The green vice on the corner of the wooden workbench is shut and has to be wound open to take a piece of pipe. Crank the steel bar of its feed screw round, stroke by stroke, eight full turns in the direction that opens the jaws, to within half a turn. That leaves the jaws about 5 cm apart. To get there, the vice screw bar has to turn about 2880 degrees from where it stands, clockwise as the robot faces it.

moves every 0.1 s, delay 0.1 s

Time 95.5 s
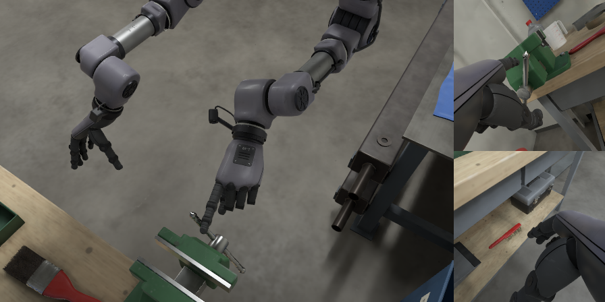C555 R425695377512586451407527524096t515488623i526605624m505606625r484606622l460602603e476639470 L500670333488587453524549584035t522458623i530357597m505460564r489462559l473464555e572641434

L499502501
L489512508
L477526516
L478540516
L486549511i500503504
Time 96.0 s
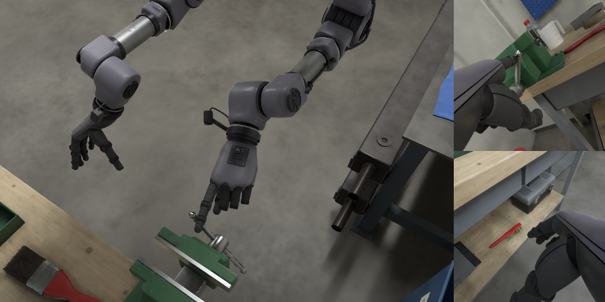C555 R426695376512586451407527524096t515488623i526605624m505606625r484606622l460602603e476639470 L495676336488587453523549584036t522458623i531354594m505460564r489462559l473464555e564640439

L504551500t500501501i499507507
L519548490i499509510
L534536481i499511512
L544522475i498513513
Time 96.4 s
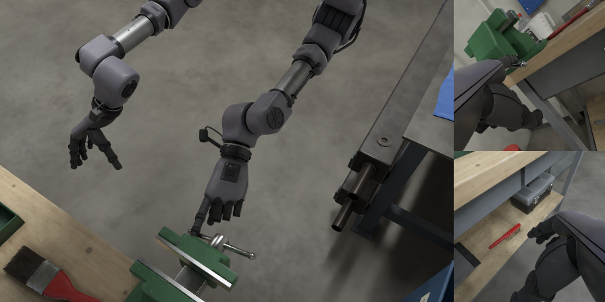C555 R425694377512586451407527524096t515488623i526605624m505606625r484606622l460602603e476639470 L497695335487587452524550583036t522459624i531355594m505460564r489462559l473464555e567641434

L547502473501499499500
L545485474i499509510
L535467479i500501502
L522454485t500501500i501491492
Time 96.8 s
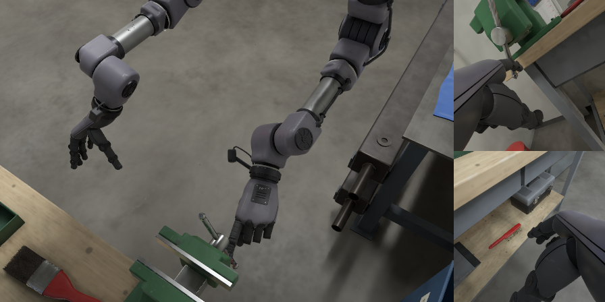C555 R425695377512586451407527524096t515488623i526605624m505606625r484606622l460602603e476639470 L513694326488587452525549583030t522459624i529368609m505460564r489462559l473464555e584640424

L504448496i502487487
L488447506
L471455515i502486486
L459467522i502486486
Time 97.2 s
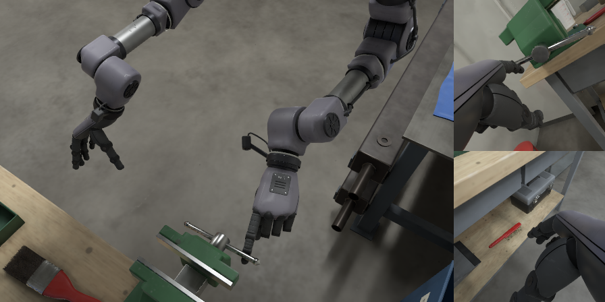C555 R426695377512586451407527524096t515488623i526605624m505606625r484606622l460602603e476639470 L516676326490588454524547585031t522459624i529368609m505460564r489462559l473464555e586639425

L452486527i502486485
L452504527t500499500i502488486
L461523523i501493491
L474540518i501495493
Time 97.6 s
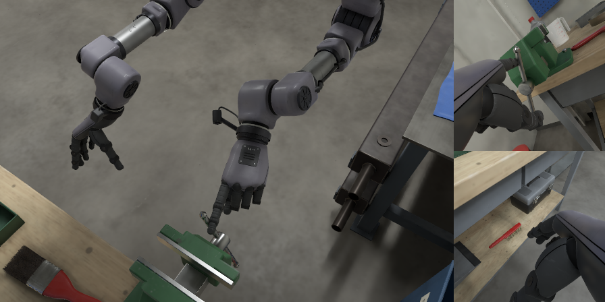C555 R425695376512586451407527524096t515488623i526605624m505606625r484606622l460602603e476639470 L498673336488587453522549584038t522459624i531354593m505460564r489462559l473464555e567640440

L490549508i501495493
L504552499i501495492
L521545488i500499498
L533535480t500501500i499508512
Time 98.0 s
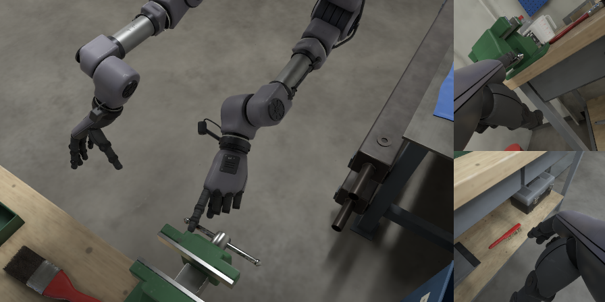C555 R425695377512586451407527524096t515488623i526605624m505606625r484606622l460602603e476639470 L495691339487586451523550583041t522459624i532345579m505460564r489462559l473464555e565641438

L543519473i498511517
L548502471
L546482471i498512516
L538466477i499511513
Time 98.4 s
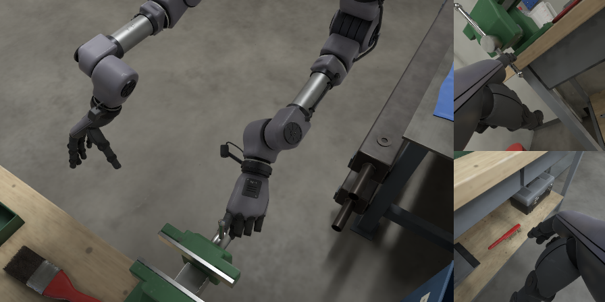C555 R424695377512586451407527524096t515488623i526605624m505606625r484606622l460602603e476639471 L510697329489586451527550582038t522460624i531354593m505460564r489462559l473464555e580640427

L520452486i499510510
L503446496t500499500i500502502
L486450507i501490491
L472456516i502485487
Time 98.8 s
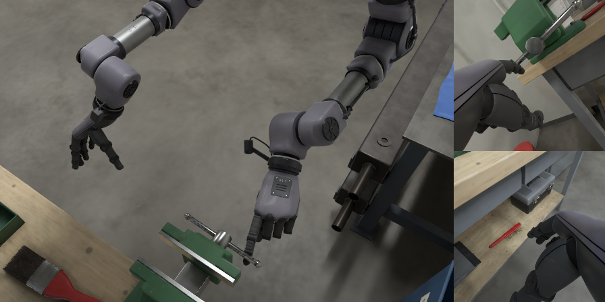C555 R426695377512586451407527524096t515488623i526605624m505606625r484606622l460602603e476639470 L518680326489588453525548584028t522460624i528374612m505460564r489462559l473464555e590638424

L459469523i502485487
L451483526i502485487
L449504526i502485486
L454522524t500501500i502486485
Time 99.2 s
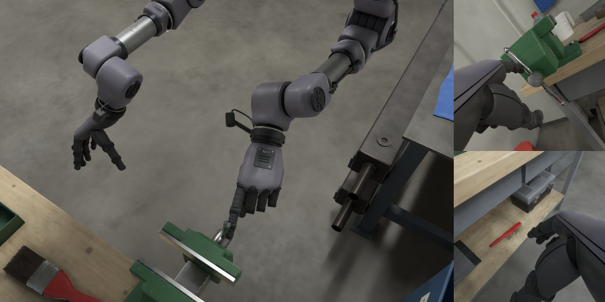C555 R427695376512586451407527524096t515488623i526605624m505606625r484606622l460602603e476639470 L505672335489587453521548585033t522459624i529363604m505460564r489462559l473464555e572640438

L473541517i501493490
L491550509i501495493
L507551497t500500499i501495493
L520546488t500499500i501496493
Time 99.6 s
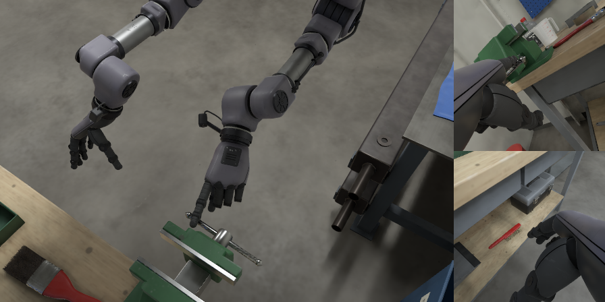C555 R425695377512586451407527524096t515488623i526605624m505606625r484606622l460602603e476639470 L495687341488587452523550584040t522460624i531350588m505460564r489462559l473464555e564640441

L534533479i500501501
L544519473t500499500i499509514
L548499471i498511517
L547482471i498512517
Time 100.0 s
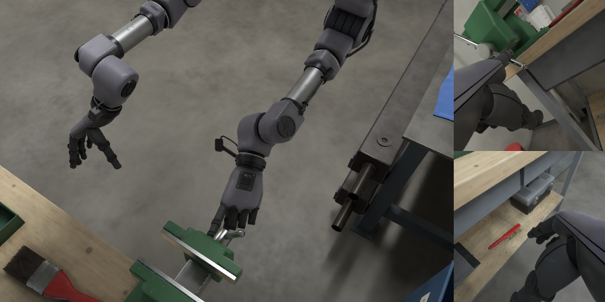C555 R424694377512586451407526524096t515488623i526605624m505606625r484606622l460602603e476639471 L506698333488586451526550582039t522459624i531349586m505460564r489462559l473464555e577641431

L536472477i498513515
L521469486i499512512
L515479506i499506506
L517494522i501495496
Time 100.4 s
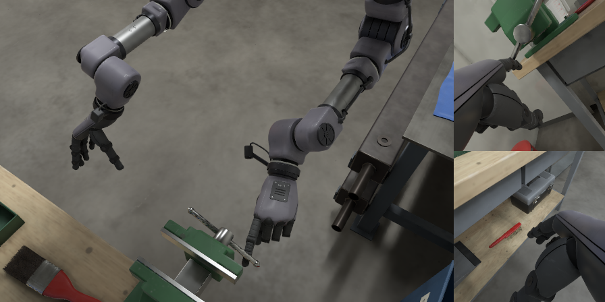C555 R425695376512586451407527524096t515488623i526605624m505606625r484606622l460602603e476639470 L519688326489587452525549583030t522459623i529367607m505460564r489462559l473464555e590638426

L515502522i501489490
L506501510
L500499500t500501500
Li500499498
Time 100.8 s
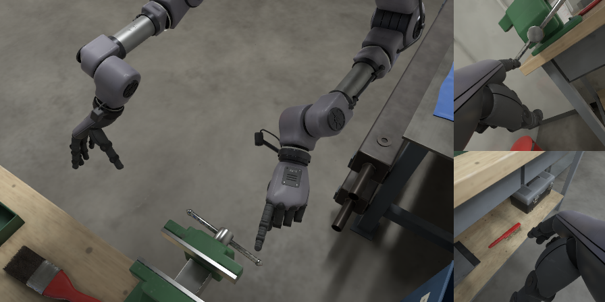C555 R425695377512586451407527524096t515488623i526605624m505606625r484606622l460602603e476639470 L524688332488587452524549584035t522458623i530357598m505460564r489462559l473464555e594637430

Li500499498
hold
L500500499t500499500i501496495
hold
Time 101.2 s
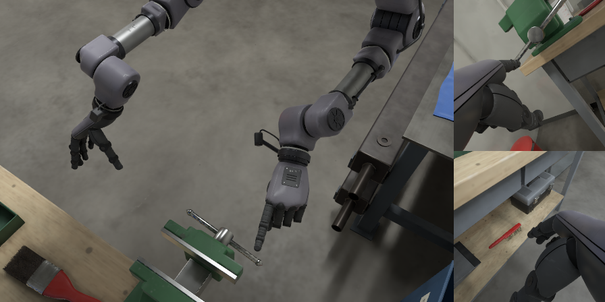C555 R425695377512586451407527524096t515488623i526605624m505606625r484606622l460602603e476639470 L524688332488587452524549584035t522459623i530359599m505460564r489462559l473464555e594637430

L501500500
Li500499499
hold
Lt500501500
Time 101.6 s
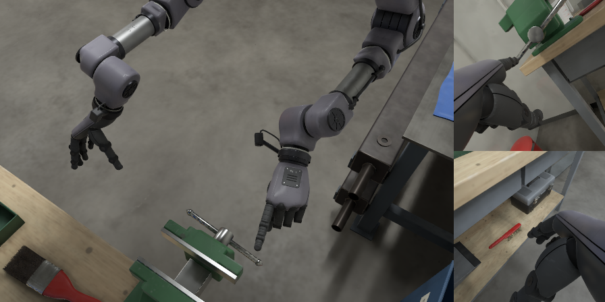C555 R425695377512586451407527524096t515488623i526605624m505606625r484606622l460602603e476639470 L524688332488587452524549584036t522458623i531355595m505460564r489462559l473464555e595637430

L505499506t494538502i496533525m500494534r501498532l501504521
L514496519t493546501i495543529m500450561r498462561l498488547
L523492531501500499500t494543499i496537523m500438555r495436558l491451552
L526489536501500498500t497524497i498515508m500443527r495435531l486431528
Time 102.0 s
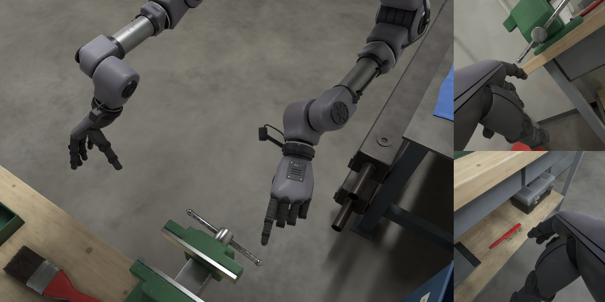C555 R425695376512586451407527524096t515488623i526605624m505606625r484606622l460602603e476639470 L529686339489587453524548584076t516499625i526393623m505424623r487434618l472454601e601634435

L522489531t499513497m500471502r497467506l489449505
L516490525501501499500t500507499i500499501m500488500r499486498
L510493517r499493499l498492496
hold
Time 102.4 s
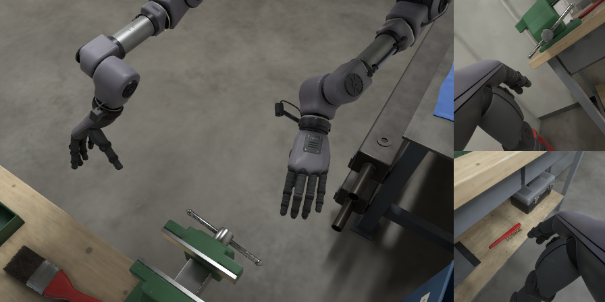C555 R425695377512586451407527524096t515488623i526605624m505606625r484606622l460602603e476639470 L536682350490588454526547584096t515512623i526395625m505394626r484396622l461402605e610628442

hold
L499500500
hold
hold
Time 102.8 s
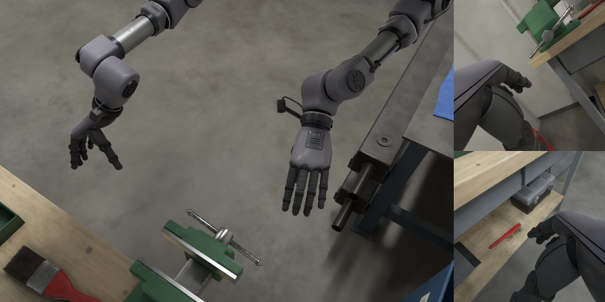C555 R425695377512586451407527524096t515488623i526605624m505606625r484606622l460602603e476639470 L536682350490588454526547584096t515512623i526396625m505393626r484393622l460398603e610628443

hold
hold
hold
hold
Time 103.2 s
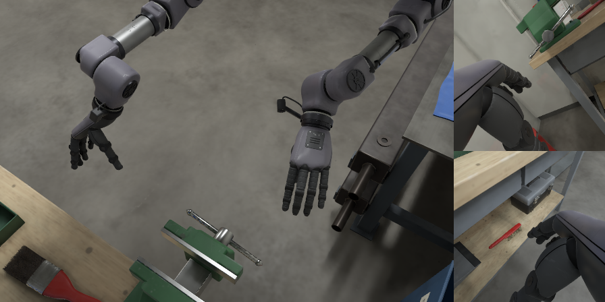C555 R425695377512586451407527524096t515488623i526605624m505606625r484606622l460602603e476639470 L536682350490588454526547584096t515512623i526396625m505393626r484393622l460398603e610628443

hold
hold
hold
hold
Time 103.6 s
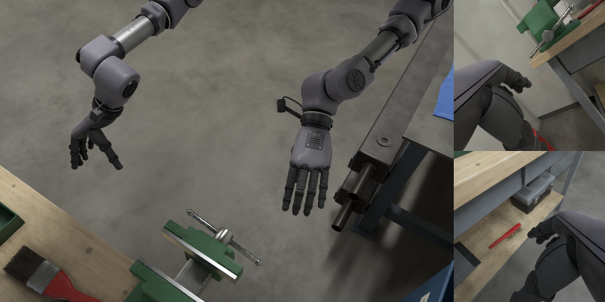C555 R425695377512586451407527524096t515488623i526605624m505606625r484606622l460602603e476639470 L536682350490588454526547584096t515512623i526396625m505393626r484393622l460398603e610628443

done
